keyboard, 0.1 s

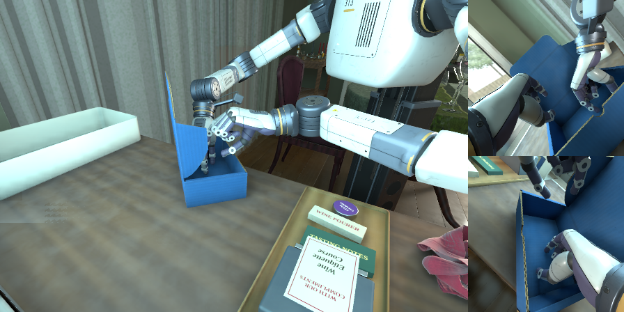R -67 352 602, 13 99 -4, -25 0 -97, 25, tips 14 19 124, 15 74 126, 7 44 74, -10 40 66, -21 39 60. L -34 241 508, -67 74 -8, 74 66 -10, 21, tips 15 -23 124, 14 -75 126, 6 -43 74, -10 -40 66, -21 -39 60. Camera 1099, 1 47 88, 100 -2 0

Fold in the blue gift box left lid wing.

R> x15 L> x1
